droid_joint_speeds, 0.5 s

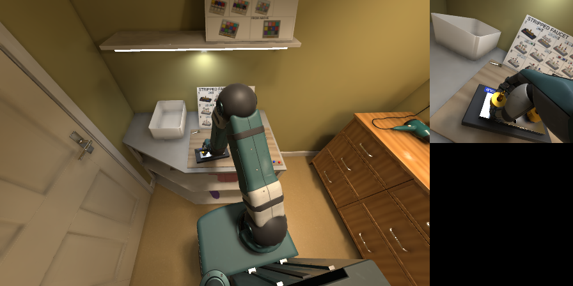R joints -10 39 128 -29 28, 542 112 72, 8 30 -95, 98 -22 2, 30, tips 15 24 124, 24 69 125, 5 69 125. Torso joints 655. Base. Head -12 52. Camera 13 157 821, 61 -13 -78, -21 -98 0

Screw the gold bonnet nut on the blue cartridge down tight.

[-0.14, -0.01, 0.00, -0.09, -1.99, 0.59, 0.001, -0.010, 0.000, 0.000, 0.009, 0.000, 0.000, 0.009, 0.000, 0.000, 0.000, 0.000, 0.000, 0.00, 0.00]
